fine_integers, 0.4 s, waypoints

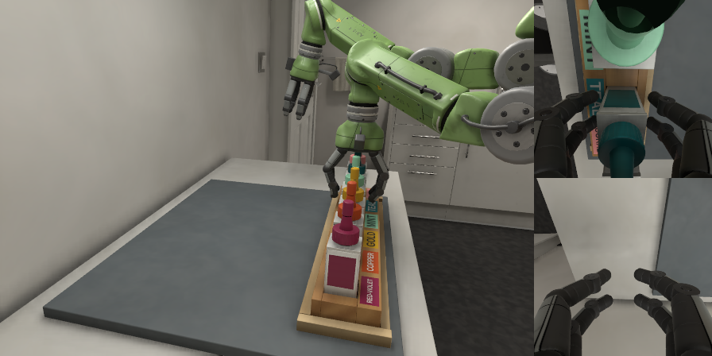R 588 -396 208, 23 -9 -97, 3 100 -8, 27, tips 19 -22 147, 18 22 146, -18 22 146, -18 -21 146. L 409 -123 87, 2 -2 -100, 100 -1 2, 60, tips 18 38 147, 18 -38 146, -18 -38 147, -18 38 147. Base. Camera 403 651 355, 23 -92 -31, -97 -25 2
58838,-39554,20796,260,29053,-1262,2728,1874,-2171,14659,1842,2157,14638,-1842,2184,14632,-1842,-2150,14634,40900,-12289,8736,22199,21882,1,5991,1835,3796,14685,1842,-3795,14649,-1842,-3790,14671,-1842,3791,14680,0,0,0

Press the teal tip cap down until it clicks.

59072,-39677,20639,262,29070,-1248,2771,1878,-2156,14655,1842,2144,14632,-1842,2121,14653,-1842,-2115,14657,40772,-10136,9953,22379,22056,11,6034,1835,3788,14685,1842,-3827,14652,-1842,-3819,14673,-1842,3821,14683,8,-7,-2
